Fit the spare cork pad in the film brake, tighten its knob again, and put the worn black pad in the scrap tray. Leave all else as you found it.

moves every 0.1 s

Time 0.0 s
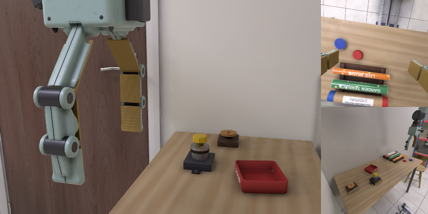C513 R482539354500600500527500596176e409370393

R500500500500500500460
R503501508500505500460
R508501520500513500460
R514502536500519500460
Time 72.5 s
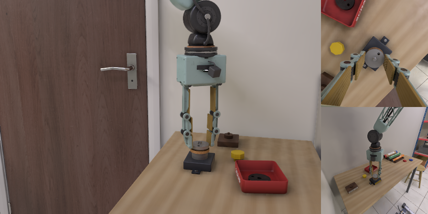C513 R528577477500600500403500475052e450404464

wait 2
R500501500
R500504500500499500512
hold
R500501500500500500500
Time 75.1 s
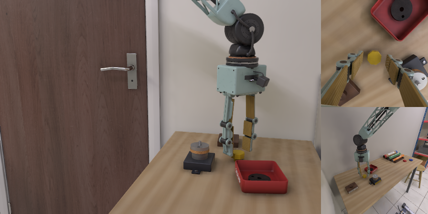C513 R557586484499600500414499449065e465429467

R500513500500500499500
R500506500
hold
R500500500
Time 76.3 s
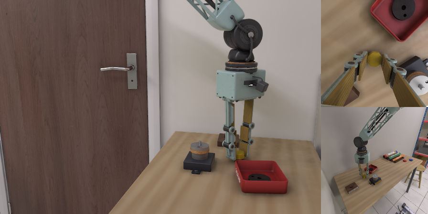C513 R557588484500600500414500449040e465431467

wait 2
R500492500
R499482500500498500500
R493465499500487500500
R485454497500475500500
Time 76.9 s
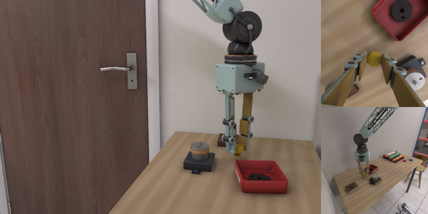C513 R556581483501600500418501442040e463425467

R468452493500467501500
R454461490499464502500
R447478489499464502500
R447493489499464503500
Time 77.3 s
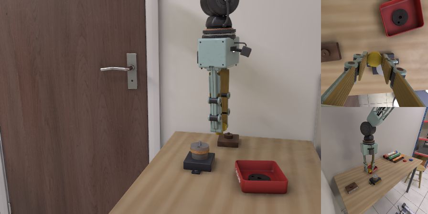C513 R539564480503600500457501410040e449402464

R461507491499466503500
R477512495499470503500
R491510498500481503500
hold
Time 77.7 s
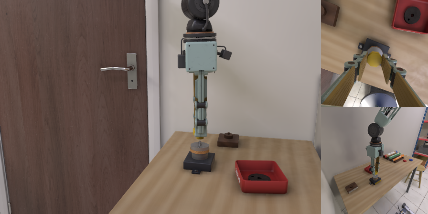C513 R528568477501600500498500400040e446398463

hold
hold
R500503500
R500505500
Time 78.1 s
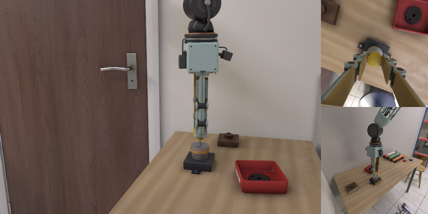C513 R528568477500600500498500400040e447399463

R500507500
R500507500
R500506500
R500505500
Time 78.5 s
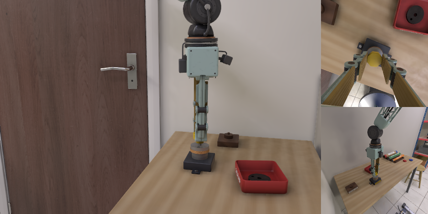C513 R528571477500600500498500400040e448400463

hold
hold
R500501500500516500500
R500501500500533500500
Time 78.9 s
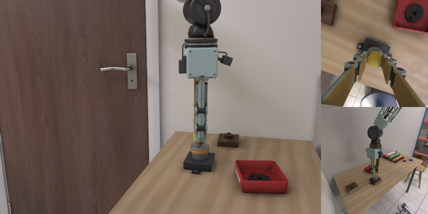C513 R528571477500600500495500400040e448401463

R500501500500540500500
R500501500500541500500
R500501500500541500500
R500501500500541500500
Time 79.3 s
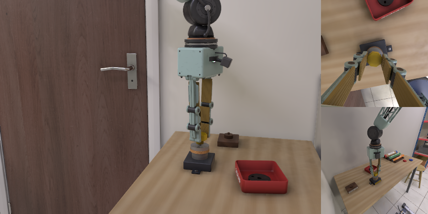C513 R528571477500600500440500420040e448401463

R500501500500540500500
R500501500500540500500
R500501500500541500500
R500501500500541500500
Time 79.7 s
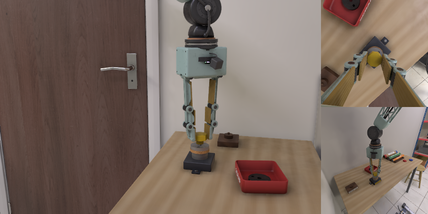C513 R528571477500600499403500476040e448401463

R500501500500540500500
R500501500500541500500
R500501500500542500500
R500501500500542500500
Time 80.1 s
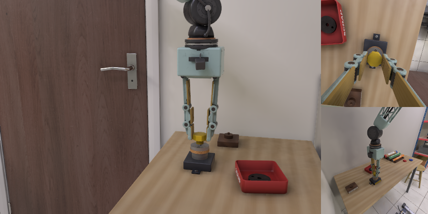C513 R528571477500600500407500536040e448401463

R500501500500542500500
R500501500500542500500
R500501500500542500500
R500501500500542500500
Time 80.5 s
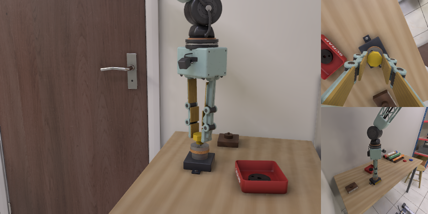C513 R528571477499600500439500579040e448401463

R500501500500542500500
R500501500500542500500
R500501500500542500500
R500501500500541500500
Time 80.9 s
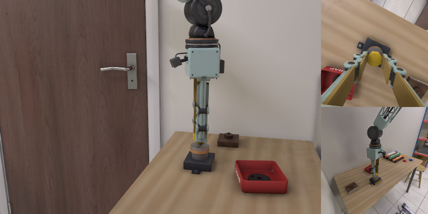C513 R528571477500600500506500600040e448401463

R500501500500540500500
R500501500500540500500
R500501500500540500500
R500501500500540500500
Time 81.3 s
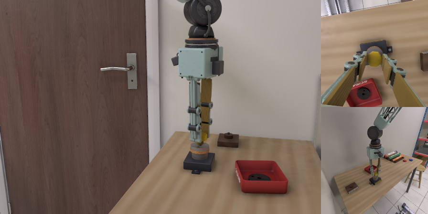C513 R528571477500600500561500579040e448401463

R500501500500541500500
R500501500500541500500
R500501500500540500500
R500501500500540500500
